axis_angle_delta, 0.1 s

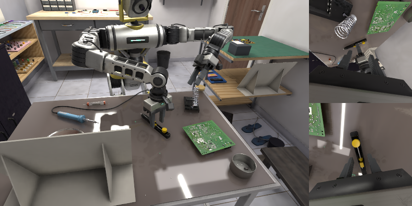R 496 -17 758, 0 0 -100, 39 -92 0, 42. L 437 168 892, 34 -62 -71, 90 -1 44, 50. Base. Camera 1020 -217 1242, -78 27 -57, 31 95 3

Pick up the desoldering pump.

right position: 0.0 0.0 -1.9
base: 0.0 0.0 0.0
